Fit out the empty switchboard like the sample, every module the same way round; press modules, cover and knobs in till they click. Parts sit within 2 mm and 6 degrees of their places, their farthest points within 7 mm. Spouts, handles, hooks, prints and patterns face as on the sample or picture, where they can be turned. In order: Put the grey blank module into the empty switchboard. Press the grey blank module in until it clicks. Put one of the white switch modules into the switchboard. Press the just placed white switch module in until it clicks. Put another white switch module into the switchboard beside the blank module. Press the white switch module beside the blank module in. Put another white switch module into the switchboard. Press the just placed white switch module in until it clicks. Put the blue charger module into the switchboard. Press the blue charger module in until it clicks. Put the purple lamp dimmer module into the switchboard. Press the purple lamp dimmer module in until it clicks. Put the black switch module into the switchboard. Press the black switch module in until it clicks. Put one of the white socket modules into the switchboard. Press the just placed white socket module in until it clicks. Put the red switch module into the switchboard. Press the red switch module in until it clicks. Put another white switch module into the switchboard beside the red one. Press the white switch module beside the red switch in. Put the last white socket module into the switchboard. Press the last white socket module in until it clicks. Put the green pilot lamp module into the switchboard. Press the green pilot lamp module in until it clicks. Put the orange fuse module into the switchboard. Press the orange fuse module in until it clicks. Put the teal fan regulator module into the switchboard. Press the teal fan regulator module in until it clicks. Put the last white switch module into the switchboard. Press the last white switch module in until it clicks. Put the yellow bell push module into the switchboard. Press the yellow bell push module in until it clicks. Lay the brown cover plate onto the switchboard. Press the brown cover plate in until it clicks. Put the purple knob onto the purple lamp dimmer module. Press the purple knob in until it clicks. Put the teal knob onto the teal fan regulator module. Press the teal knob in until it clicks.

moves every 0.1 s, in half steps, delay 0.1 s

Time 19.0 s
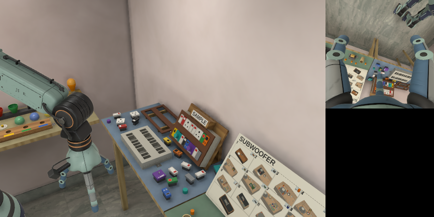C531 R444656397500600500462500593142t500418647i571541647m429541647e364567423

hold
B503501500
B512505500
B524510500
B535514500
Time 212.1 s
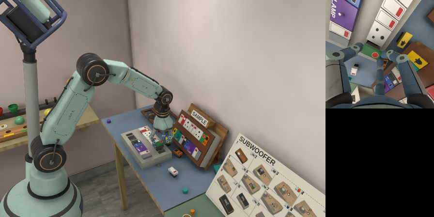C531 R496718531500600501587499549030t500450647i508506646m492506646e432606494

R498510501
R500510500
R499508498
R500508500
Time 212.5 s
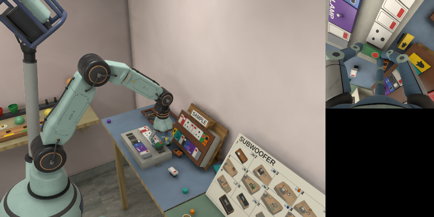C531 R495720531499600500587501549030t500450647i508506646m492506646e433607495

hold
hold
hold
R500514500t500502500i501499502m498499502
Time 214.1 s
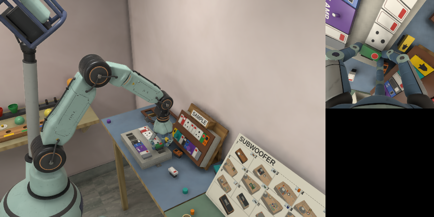C531 R495722531498600505587499549032t500449647i509506646m492506645e434608494

Rt500514499i498493499m503494500
hold
hold
R500492500
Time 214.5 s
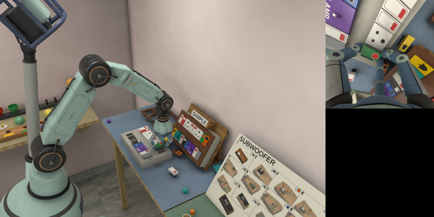C531 R495722531498600505587499549032t500450647i509506647m492506647e434608494

R498482501t500503500i499498499m499498499
R498478501t500504500i499497498m499497498
R500480500t500505499i498496497m499496497
R500488500t500508499i498494497m499494497
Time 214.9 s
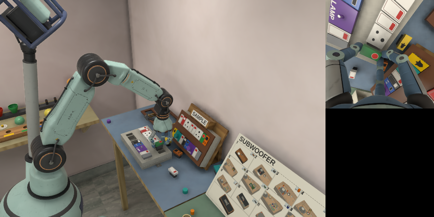C531 R495719531499600505587499549033t500449647i509506647m491506647e433607494

R500494500t500510498i498493497
Rt500513498i499493498m501494499
hold
R501500497500502500500
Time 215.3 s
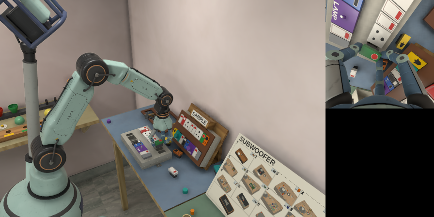C531 R495718531498600505587499549032t500449646i508506646m490505646e432606493

R499492487500506500500t500503501i501499501m502499501
R498484473501512502500t500504501i501498502m503499501
R493484449501520502500t500507501i501497502m503498501
R490492431501528502500t500509500i500495500m503496499
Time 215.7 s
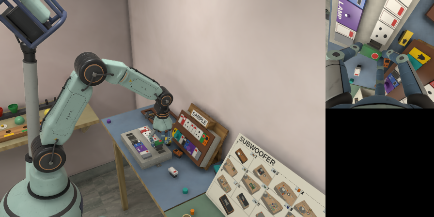C531 R495716527498600506590499544033t500449647i510507648m492507648e431605492

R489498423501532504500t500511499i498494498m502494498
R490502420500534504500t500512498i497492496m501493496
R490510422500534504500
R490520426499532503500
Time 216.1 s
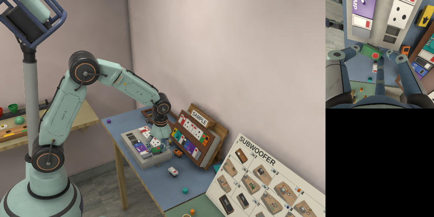C531 R492715510497600507598501521032t500450647i509506648m492506647e427601485

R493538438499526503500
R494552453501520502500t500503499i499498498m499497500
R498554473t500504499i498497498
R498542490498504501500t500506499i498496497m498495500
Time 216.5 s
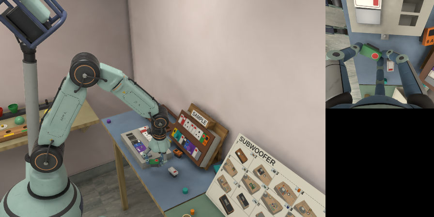C531 R491724498497600508600503503032t500449647i509506647m492506647e429601482

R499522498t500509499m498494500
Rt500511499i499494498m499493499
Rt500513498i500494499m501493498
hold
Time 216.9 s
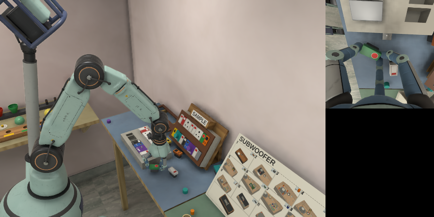C531 R491728497497600507600503502032t500449646i507506646m490505648e432603482

R500500500
R500504500t500503501i501499501m502499499
R500508500t500504501i502498502m503499498
R500510500501498497500t500506501i502497501m504498497
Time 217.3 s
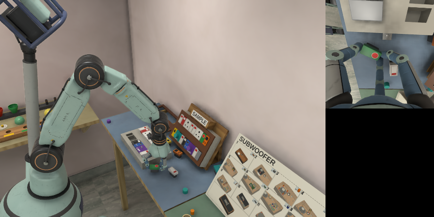C531 R491729497497600507600503502033t500449647i508506647m491506647e432603482

R500510500t500509500i502495500m504496496
R500508500500500500500t500511499i500494499m503495497
R498506501t500512498i499493498m501493498
R500500500500500500500
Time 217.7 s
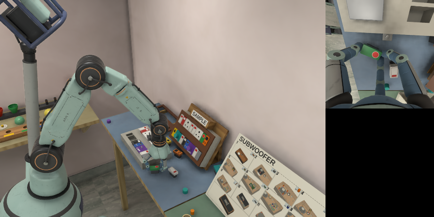C531 R491731497498600508600502503032t500450647i510506648m493506645e433604482

hold
hold
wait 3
R498500501t500485500i505503500m491505500
Rt500477498i508505500m490506499
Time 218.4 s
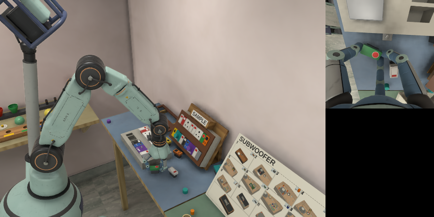C531 R491730497498600508600502503032t500449647i510506648m493506646e433604482

Rt500473495i510506500
Rt500492498i504503500m495503500
Rt500507501i499500499m499499501
Rt500512503m501498502
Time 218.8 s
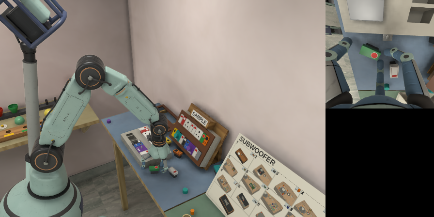C531 R490730497498600508600502503061t500425644i518510647m483512645e433604482

Rt500509502m502497502
Ri499499500m502498501
hold
hold
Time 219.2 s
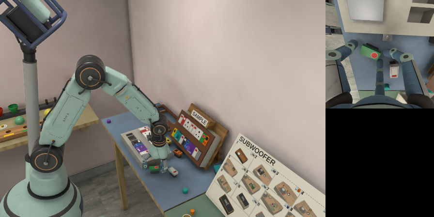C531 R490730497498600508600502503049t500438647i515509647m485509647e433604482

hold
R500496500
R500492500
R500484500
R500478500
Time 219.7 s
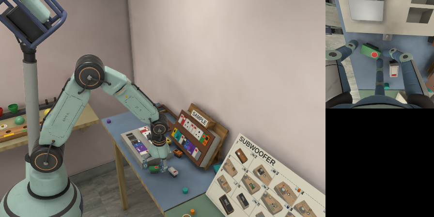C531 R490729497498600508600502503049t500438647i515509647m485509647e433604482

R500474500
R500476500
R500486500
hold
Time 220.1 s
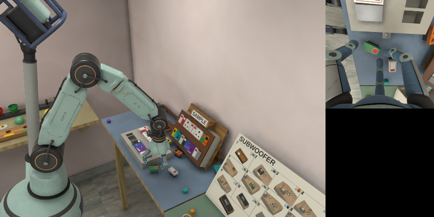C531 R490724497498600508600502503049t500438647i515509647m485509647e429601481

hold
R502488499496504500500
R502482499490506497500
R503492501488506498500
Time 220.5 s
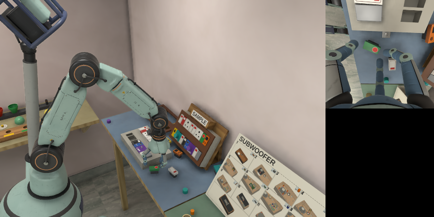C531 R491722497498600506600502501049t500438647i515509647m485509647e429601481

R503508501490506497500
R503512501493504499500
hold
hold
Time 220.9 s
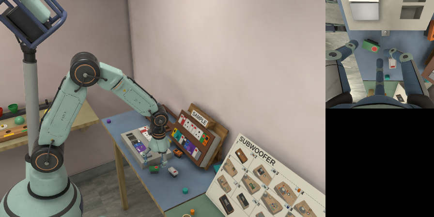C531 R491723497500600499600500498049t500438647i515509647m485509647e429601483

hold
R498512501502490499500
R496526501502480499500
R498530501500484500500
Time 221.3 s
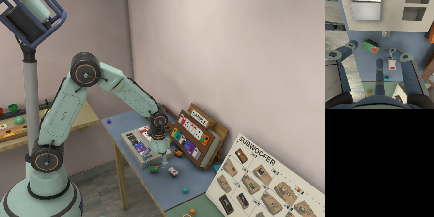C531 R491725497500600500600500503049t500438647i515509647m485509647e429602483

R500526500500492500500
R500516500
hold
hold
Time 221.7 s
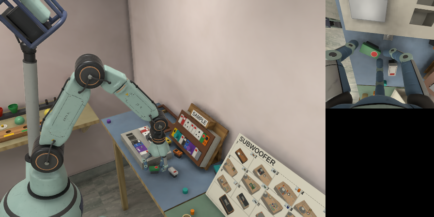C531 R491730497500600500600500508049t500438647i515509647m485509647e432603484

hold
Rt500513500i493496500m506496500
hold
hold
Rt500505499m503498499
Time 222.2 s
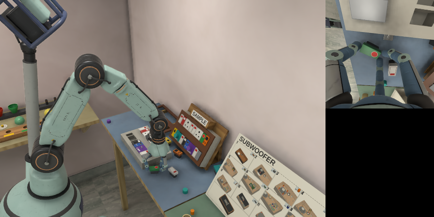C531 R491730497500600500600500508037t500447647i511507647m489507647e432603484

Rt500507499i496497498m505497498
Rt500510499i495495497m507495497
Rt500511499i493494496m508494495
Rt500513499i492492495m509492494
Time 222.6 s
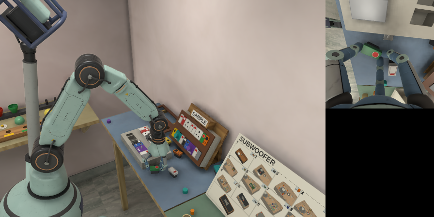C531 R491730497500600500600500508034t500449646i510507648m490507648e432603484

Rt500514499i492491494m509491493
Rt500515498i491491493m508490493
hold
hold
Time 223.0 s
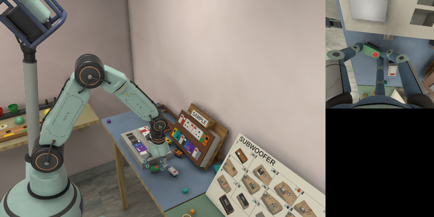C531 R491730497500600500600500508031t500450647i508506646m492506646e432603484

R500480500
R500458506500498500500
R502438527500490500500
R506432553500480500500
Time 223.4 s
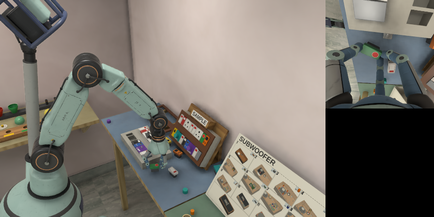C531 R491725498500600500600500509031t500450647i508506646m492506646e429602483

R511450582500470500500
R515472604501462502500
R517492607501462502500
R514504600500464500500
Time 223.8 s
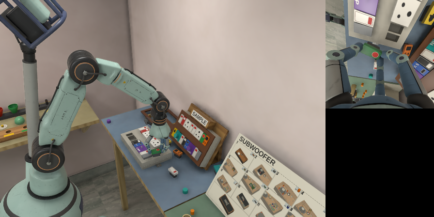C531 R493715514500600500596500529031t500450647i508506646m492506646e427601487

R509514572500474500500
R506520541502484499500
R502514516
hold
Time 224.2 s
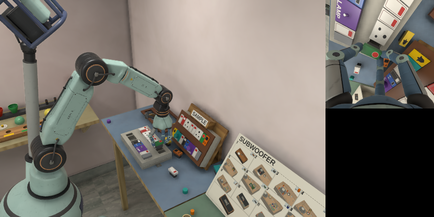C531 R495717530500600499588501548031t500450647i508506646m492506646e432606494

R500500500
hold
hold
R500504500501500502500
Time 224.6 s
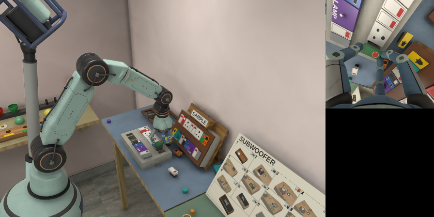C531 R495718530500600500588500548031t500450647i508506646m492506646e432606494

R500508500503502503500
R503510501
R502510499
R500510500
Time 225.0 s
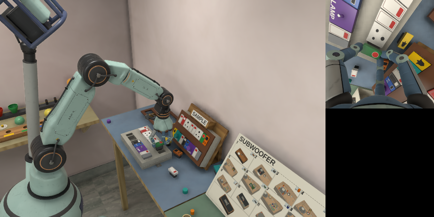C531 R495720531499600502588500547031t500450647i508506646m492506646e433607494

R500508500
hold
hold
hold
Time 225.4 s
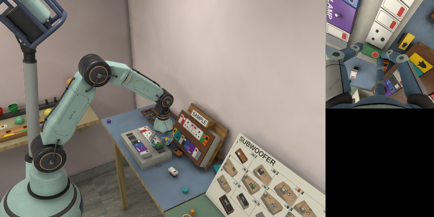C531 R495721531499600502588500547031t500450647i508506646m492506646e434608495

R501516497
R501528497498500501500
R500518500
R499504503t500503500i502500502m498499502
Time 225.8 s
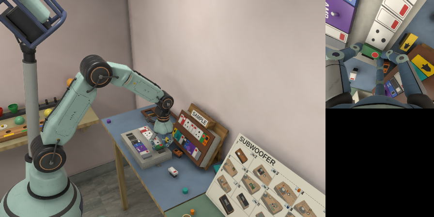C531 R496724530498600501588501547030t500449647i507505645m493505645e435609496

R498498501t500505500i503500503m497499503
Rt500507500i504499503m496498503
Rt500509500i503497502m497496502
Rt500511499i503495500m498494500
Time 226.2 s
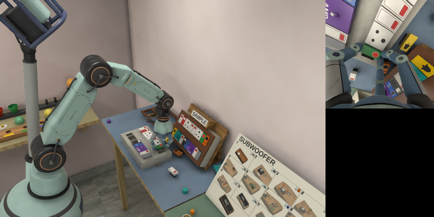C531 R495723530498600501588501547033t500450647i509507648m491507648e435609495

Rt500494501i507499501m494498501
Rt500483499i509501500m491500500
Rt500476497i511502500m488502499
Rt500486498i509504499m489503499
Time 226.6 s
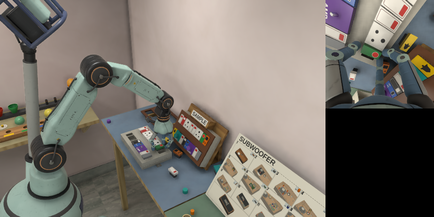C531 R495723530498600501588501547046t500439647i515507649m486507649e435609495

Rt500501500i500502500m498503500
Rt500508501i495500500m504501500
Rt500507501i495499499m506500499
Rt500504501
